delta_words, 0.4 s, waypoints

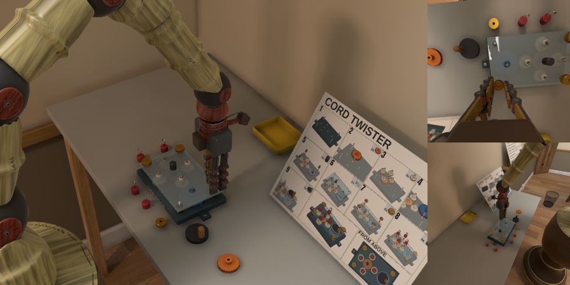R -8 965 1019, 0 100 1, -51 -1 86, 24. Base. Camera 1034, -1 64 77, 100 1 0

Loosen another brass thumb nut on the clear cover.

R right 0 cw 21 open 15 B500500500
